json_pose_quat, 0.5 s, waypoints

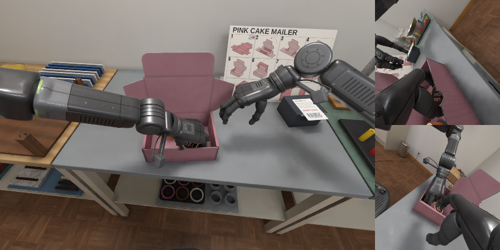R 501 -181 896, 0 14 -99, 3 99 14, 71, tips 15 4 124, 24 90 125, 6 90 125, -10 40 66, -21 39 60. L 493 -39 791, 34 0 -94, 1 100 1, 49, tips 15 -11 125, 24 -75 125, 6 -75 125, -10 -43 56, -22 -42 51. Base. Head -3 39. Camera 159 -6 1264, 66 -4 -75, -5 -100 1
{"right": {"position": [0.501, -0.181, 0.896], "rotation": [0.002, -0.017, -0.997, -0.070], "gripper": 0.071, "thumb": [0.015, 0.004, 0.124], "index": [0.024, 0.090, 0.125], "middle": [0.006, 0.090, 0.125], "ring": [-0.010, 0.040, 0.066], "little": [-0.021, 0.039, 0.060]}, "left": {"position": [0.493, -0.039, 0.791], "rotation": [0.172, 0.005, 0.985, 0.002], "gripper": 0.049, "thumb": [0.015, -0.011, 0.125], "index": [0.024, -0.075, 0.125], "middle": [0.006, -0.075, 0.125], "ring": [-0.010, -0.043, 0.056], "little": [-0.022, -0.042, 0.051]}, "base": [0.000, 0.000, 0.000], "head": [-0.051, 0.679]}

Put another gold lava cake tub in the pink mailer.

{"left": {"position": [0.494, -0.037, 0.791], "gripper": 0.035, "thumb": [0.016, -0.013, 0.125], "index": [0.024, -0.073, 0.125], "middle": [0.006, -0.073, 0.125], "little": [-0.021, -0.042, 0.051]}}
